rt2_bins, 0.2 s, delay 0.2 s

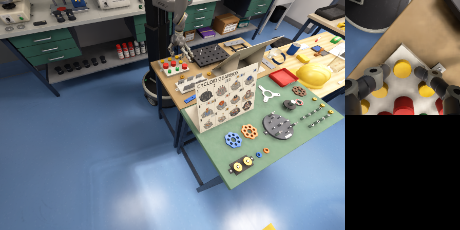R 299 -199 863, 0 0 -100, 96 29 0, 40, tips 0 -33 176, 30 124 157, 0 30 178, -30 124 157. Base. Camera 908 -1034 1588, -32 43 -84, 77 64 4

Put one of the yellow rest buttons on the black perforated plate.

0 128 128 128 128 128 128 198 128 132 128 128 128 128 128 125 128 128 128 128 128 128 128
